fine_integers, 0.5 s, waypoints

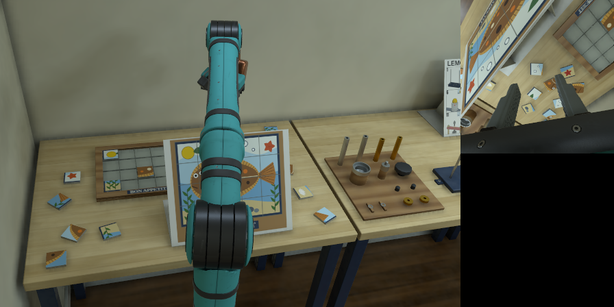R 614 -33 304, 1 -4 -100, 42 91 -3, 50. Base. Camera -489 56 1010, 79 -9 -61, -6 -100 7
61447,-3330,30436,6663,30527,-575,4970,0,0,0

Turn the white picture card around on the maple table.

59001,-10923,30418,17086,26421,-4,4970,0,0,0
